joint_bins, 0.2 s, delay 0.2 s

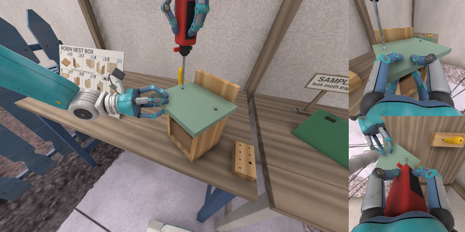R joints 98 7 -71 50 -86 92 -65, 500 63 1214, 1 2 -100, 61 -79 -1, 34, tips 0 -24 122, 22 0 122, 0 23 122, -25 0 122. L joints 57 51 -105 92 -126 -46 -37, 424 103 1046, 28 -96 -1, -68 -20 70, 17, tips 0 18 122, 19 0 122, 0 -13 123, -13 0 122. Torso joints 642. Base. Head 12 42. Camera 158 18 1244, 73 16 -67, 21 -98 0

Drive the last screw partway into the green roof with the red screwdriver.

128 128 128 128 128 128 128 39 128 128 128 128 128 128 128 128 128 128 128 128 128 128 128 128 128 128 128 4 128 128 128 128 128 128 128 128 128 128 128 128 128 128 128 128 128 128
